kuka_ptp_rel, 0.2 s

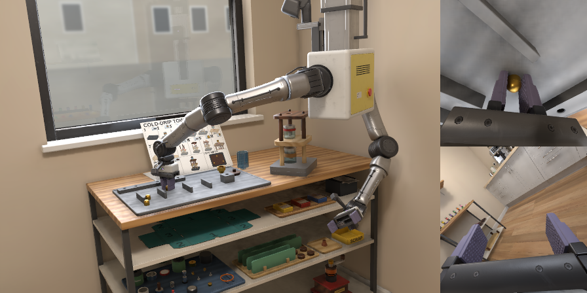R joints -28 -6 -57 57 -60 44 -130, -97 238 682, -7 100 5, 85 8 -52, 94. L joints 77 54 -112 59 100 -58 -79, 554 534 823, 0 0 -100, 99 12 0, 21. Torso joints 452. Base. Camera -706 1717 1344, 62 -76 -21, -78 -62 -6

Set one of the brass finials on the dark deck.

R: PTP_REL {A1 0.02, A2 -0.05, A3 0.00, A4 -0.06, A5 0.00, A6 0.01, A7 -0.02}
L: PTP_REL {A1 1.24, A2 0.90, A3 0.14, A4 1.48, A5 -0.65, A6 -1.08, A7 0.68}
L: GRIP(0.1)
